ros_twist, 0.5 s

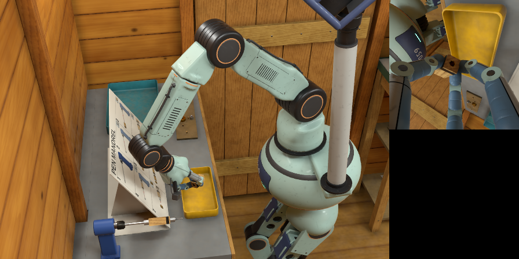R 329 110 124, -52 -27 -81, 75 -59 -28, 13, tips 0 -24 147, 7 8 147, -7 7 147. Base. Camera 406 1198 1219, -6 -77 -63, -99 10 -3

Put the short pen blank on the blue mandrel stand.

twist: {linear: {x: 0.009, y: 0.175, z: 0.026}, angular: {x: -0.41, y: -0.14, z: -1.23}}
gripper: {position: 0.000}
thumb: {thumb_x: 0.000, thumb_y: 0.000, thumb_z: 0.000}
index: {index_x: 0.000, index_y: 0.000, index_z: 0.000}
middle: {middle_x: 0.000, middle_y: 0.000, middle_z: 0.000}
cmd_vel: {linear: {x: 0.000, y: 0.000}, angular: {z: 0.000}}
